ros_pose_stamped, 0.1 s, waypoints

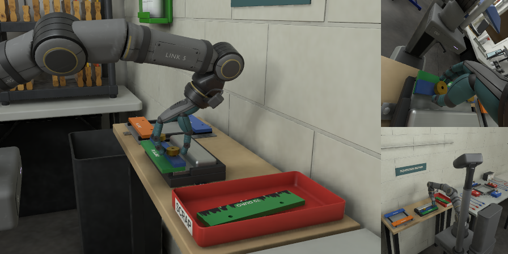R 494 -68 62, 1 1 -100, -87 49 0, 34, tips 12 16 105, 20 62 105, 5 63 106. Base. Camera 245 -834 342, 34 90 -27, 94 -35 0
pose: {position: {x: 0.4938, y: -0.0679, z: 0.0622}, orientation: {x: -0.505, y: 0.863, z: 0.002, w: 0.004}}
gripper: {position: 0.0337}
thumb: {thumb_x: 0.0124, thumb_y: 0.0162, thumb_z: 0.1045}
index: {index_x: 0.0200, index_y: 0.0622, index_z: 0.1052}
middle: {middle_x: 0.0052, middle_y: 0.0628, middle_z: 0.1056}
base: {forward: 0.0000, left: 0.0000, turn_left: 0.000}

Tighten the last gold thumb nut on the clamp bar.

pose: {position: {x: 0.4931, y: -0.0678, z: 0.0621}, orientation: {x: -0.502, y: 0.865, z: 0.001, w: 0.004}}
gripper: {position: 0.0148}
thumb: {thumb_x: 0.0124, thumb_y: 0.0282, thumb_z: 0.1045}
index: {index_x: 0.0200, index_y: 0.0512, index_z: 0.1052}
middle: {middle_x: 0.0052, middle_y: 0.0508, middle_z: 0.1056}
base: {forward: 0.0001, left: -0.0003, turn_left: 0.000}
